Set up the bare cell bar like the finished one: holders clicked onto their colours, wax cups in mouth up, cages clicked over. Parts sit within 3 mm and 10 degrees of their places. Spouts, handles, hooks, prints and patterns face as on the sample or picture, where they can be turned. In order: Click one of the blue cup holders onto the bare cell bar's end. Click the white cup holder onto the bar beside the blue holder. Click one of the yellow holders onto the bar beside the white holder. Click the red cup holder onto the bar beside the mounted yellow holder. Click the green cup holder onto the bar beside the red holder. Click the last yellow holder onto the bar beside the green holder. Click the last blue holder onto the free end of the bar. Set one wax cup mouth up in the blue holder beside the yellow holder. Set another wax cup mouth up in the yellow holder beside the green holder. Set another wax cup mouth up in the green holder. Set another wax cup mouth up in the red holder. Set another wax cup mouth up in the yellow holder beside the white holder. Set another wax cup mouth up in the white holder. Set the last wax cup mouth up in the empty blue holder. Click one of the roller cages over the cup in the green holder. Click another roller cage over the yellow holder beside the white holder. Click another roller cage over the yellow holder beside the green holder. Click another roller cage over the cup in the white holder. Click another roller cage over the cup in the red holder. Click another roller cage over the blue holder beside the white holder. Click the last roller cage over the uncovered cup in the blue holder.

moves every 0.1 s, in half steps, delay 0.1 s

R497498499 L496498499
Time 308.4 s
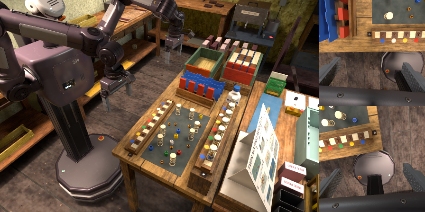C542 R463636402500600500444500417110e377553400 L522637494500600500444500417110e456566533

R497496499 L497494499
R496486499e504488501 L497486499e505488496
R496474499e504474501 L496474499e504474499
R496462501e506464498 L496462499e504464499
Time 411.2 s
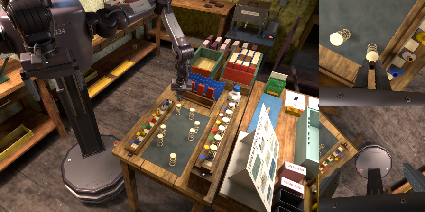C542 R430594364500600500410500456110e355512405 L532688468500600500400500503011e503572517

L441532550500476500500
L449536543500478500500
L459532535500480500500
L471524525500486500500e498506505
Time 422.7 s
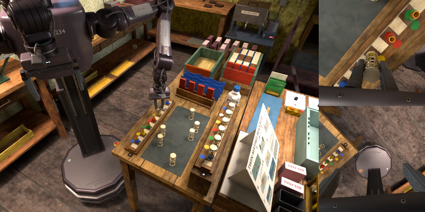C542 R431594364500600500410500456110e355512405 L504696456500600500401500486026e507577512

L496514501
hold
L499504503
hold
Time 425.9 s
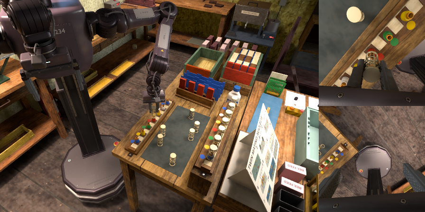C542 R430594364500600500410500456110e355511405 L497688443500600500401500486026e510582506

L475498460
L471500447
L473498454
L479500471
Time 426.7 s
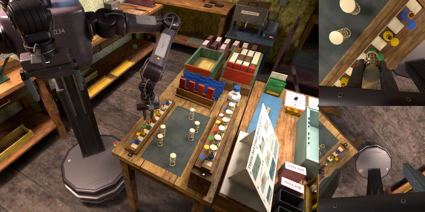C542 R430594364500600500410500456110e355511405 L490691432500600500401500486026e514591494

L497528499
L498526501
L496518501
L497512503
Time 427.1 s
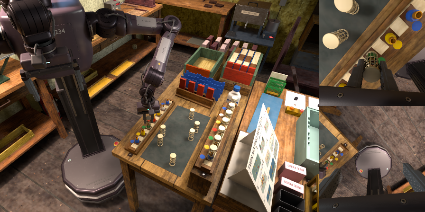C542 R430594363500600500410500456110e355511405 L490697431500600500401500486026e515593493

L498506501
hold
hold
hold
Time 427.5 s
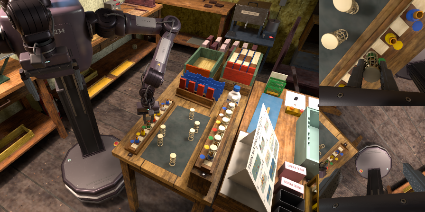C542 R430594364500600500410500456110e355511405 L490697431500600500401500486026e515594492

L499514503
L499520503
L498520501
L498522501
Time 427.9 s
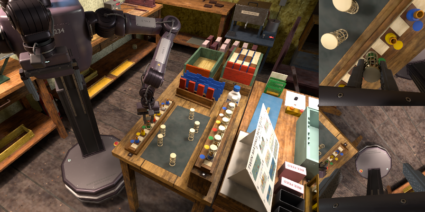C542 R430594364500600500410500456110e356511405 L490698431500600500401500486026e515594492

hold
hold
hold
hold
L498510501
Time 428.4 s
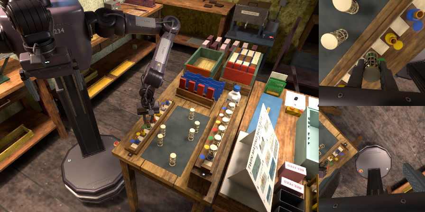C542 R430594364500600500410500456110e356512404 L490698431500600500401500486026e515594492

L498502501500500500513
L498500501
hold
L498498501
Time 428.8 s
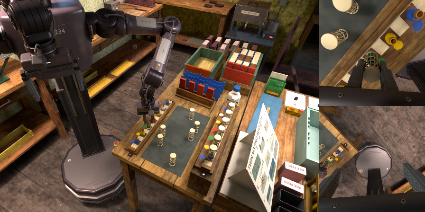C542 R430594364500600500410500456110e355512405 L490698431500600500401500486027e515594492

hold
hold
hold
L496488501
L498474501
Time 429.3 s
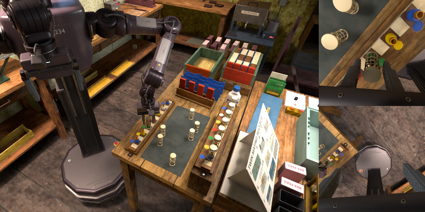C542 R430594364500600500410500456110e355511405 L490698431500600500401500486039e515594492

L500454500
L501440497
L509448484
L520468467
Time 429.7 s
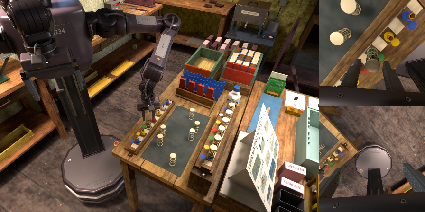C542 R430594364500600500410500456110e355511405 L491688431500600500401500486039e514591494

L535496448500500500500
L546520431e510524444
L548538430e507528436
L543544436e503532442
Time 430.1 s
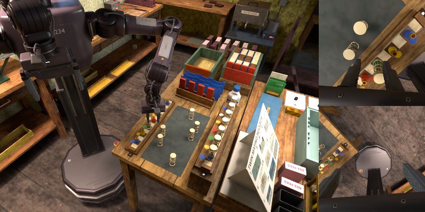C542 R430594364500600500410500456110e355511405 L500688418500600500401500486039e516595483

L528536459e499526456
L516522478e499514473
L507508491
hold
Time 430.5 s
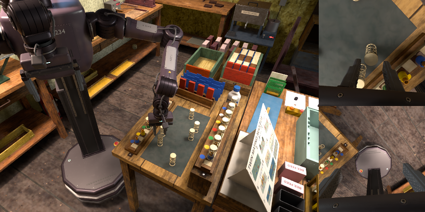C542 R430594363500600500410500456110e355511405 L506695410500600500401500486039e516599477

hold
hold
L497518499
L496536499
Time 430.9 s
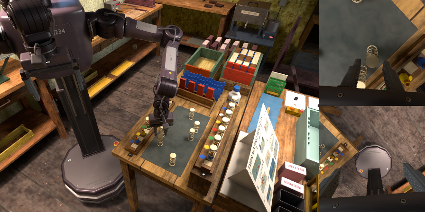C542 R430594364500600500410500456110e355511405 L506695409500600500401500486039e516599477

L496542501
L498538501500500500478
L499526503
L498512501
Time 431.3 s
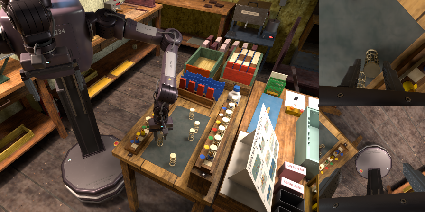C542 R430594364500600500410500456110e355511405 L506704409500600501401500486039e515603474

L496504501
hold
hold
hold
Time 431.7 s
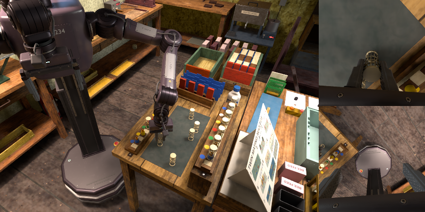C542 R430594364500600500410500456110e355511405 L506705409500600500401500486026e515603474

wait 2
L489494500
L481484500500498500500
L470468498499494498500
L457456498500492500500
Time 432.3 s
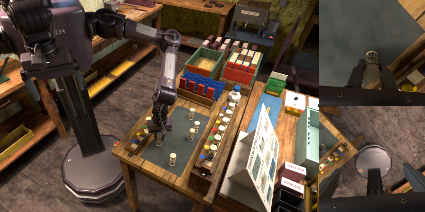C542 R431594364500600500410500456110e355511405 L504703409500600500401500485026e515602475

L442446497500490500500
L430440495500488500500
L426446494500486500500e503488473
L428458495500486500500e503486465
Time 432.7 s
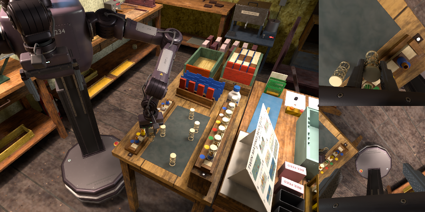C542 R430594364500600500410500456110e355512405 L490692408500600500403500477026e516600472

L439474496500488500500e500490464
L451488498501492502500e499490466
L466498499501494502500e500492477
L478506499e498498482
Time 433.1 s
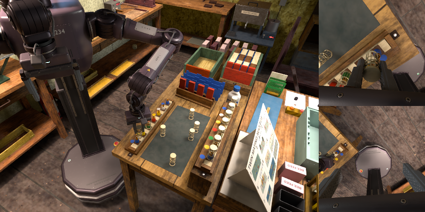C542 R430594364500600500410500456110e355512405 L479687407500600500405500470026e516598467

L487504500
L494500500
hold
hold
